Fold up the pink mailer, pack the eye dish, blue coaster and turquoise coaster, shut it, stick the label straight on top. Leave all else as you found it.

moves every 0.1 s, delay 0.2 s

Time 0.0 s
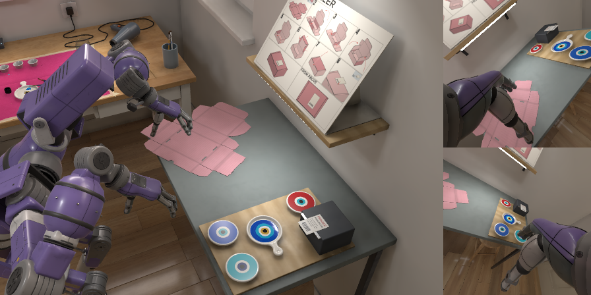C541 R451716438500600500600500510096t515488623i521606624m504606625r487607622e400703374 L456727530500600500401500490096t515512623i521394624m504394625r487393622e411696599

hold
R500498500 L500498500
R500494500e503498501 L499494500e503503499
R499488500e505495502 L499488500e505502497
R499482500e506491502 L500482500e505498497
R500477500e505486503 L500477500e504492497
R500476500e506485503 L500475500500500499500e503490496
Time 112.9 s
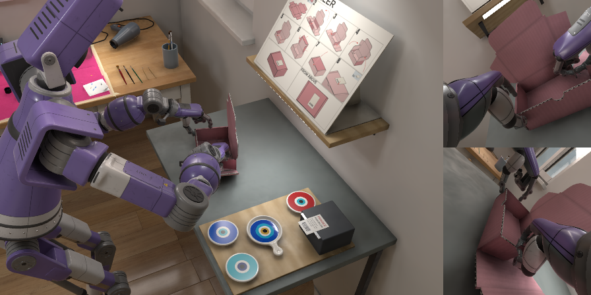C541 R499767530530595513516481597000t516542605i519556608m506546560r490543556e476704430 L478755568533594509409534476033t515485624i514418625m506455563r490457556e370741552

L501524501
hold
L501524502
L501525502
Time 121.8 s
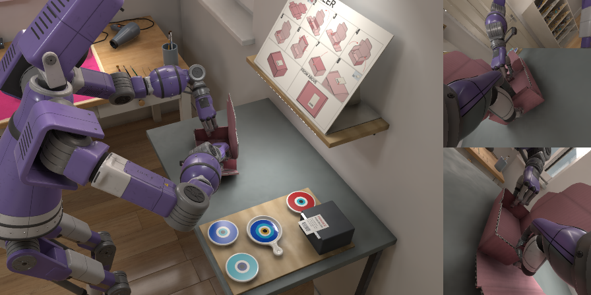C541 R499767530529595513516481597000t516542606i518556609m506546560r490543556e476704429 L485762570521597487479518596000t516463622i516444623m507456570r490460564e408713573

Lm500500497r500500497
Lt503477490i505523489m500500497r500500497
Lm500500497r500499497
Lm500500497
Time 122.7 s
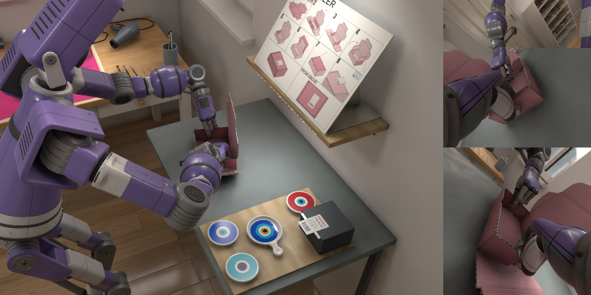C541 R499767530529595513516481597000t516542606i518556609m506546560r490543556e476704429 L485762571520597487479518596000t515462622i516443624m507456563r490459557e408713573

L500511501t502490497i502512496r500498499
L501514501t502492498i502510497
L500516500t501494498i501509497
L500517500i501508497
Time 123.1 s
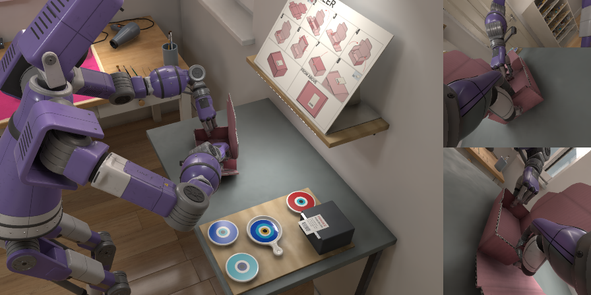C541 R499767530529595513517481597000t516542606i518556609m506546561r490543556e476704429 L485762571521597486479518596000t515462622i516443624m507455562r490457556e409713573

L500519500t501494498i501507497
L500520501t501495499i501506498
hold
L499520501i501505499
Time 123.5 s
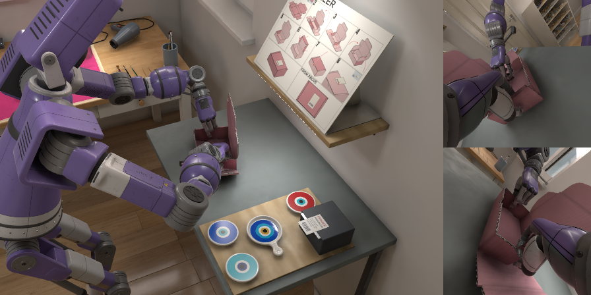C541 R498767530529595513517481597000t516542606i518556609m506546561r490543556e476704429 L486763570522597486479518596000t515463623i516443624m507454560r490456556e409713573

L499521501
Lt501494499
hold
hold
Lt501487495i501511495m500501504r500501501
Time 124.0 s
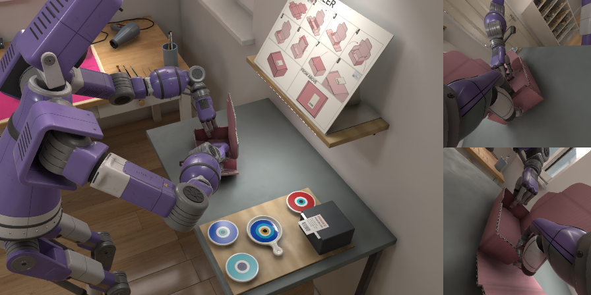C541 R498767530529595513517481597000t516542606i518556609m506546561r490543556e476704429 L486763570522597487479518596000t515464623i516444624m507454560r490457556e409713573

Lt503477490i504521490
Lt503475489i504523489
Lt503474488m499501503
Li504523488
Li504523488r500499499
Rt504513492i503488492
R501510499t501504498i501496498m500500501
R501509499t500499500i500501500
R502508499t500498500
R502504499t501500500m500500501
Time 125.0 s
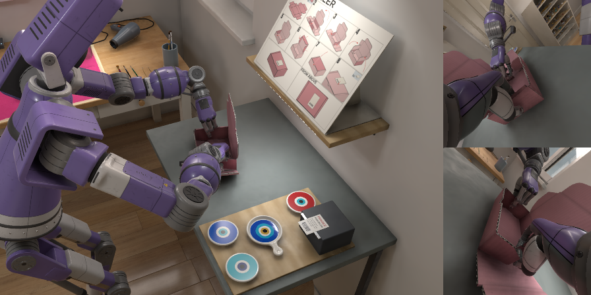C541 R498767530529595513517482597000t515542606i518556609m506546560r490543556e476704429 L486763570522597487479518596000t515463623i516445624m506454560r490456556e408714573

R503493499t500499500i500501500
R503480499499501502500t501496500i500502500m500499502r500499501
R502472501500505502500t501489500i499507499m500498505r500498504
R499475500501511503500t501496500i500501499m500498507r500499505
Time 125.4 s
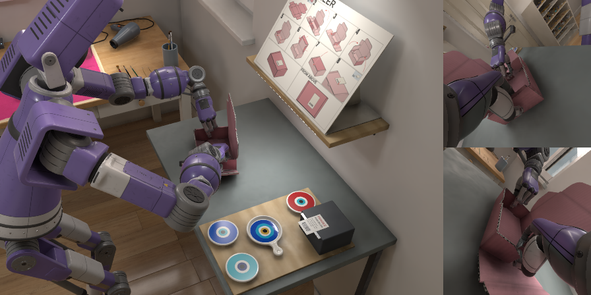C541 R498765529528595512517483597000t516540606i518558609m506546561r490543556e477702428 L486763571522597487479518596000t515463623i516445624m506455559r490456555e408714573

R498484500501515504500t501494500i499505499m500498507r500499505
R498491499501517505500t501496500m500500506r500499505
R498494500501518505500t500491500i499509500m500500502r500499504e497508505
R497495499501520504500t500497500i499503500m500500504r500499503e497508507
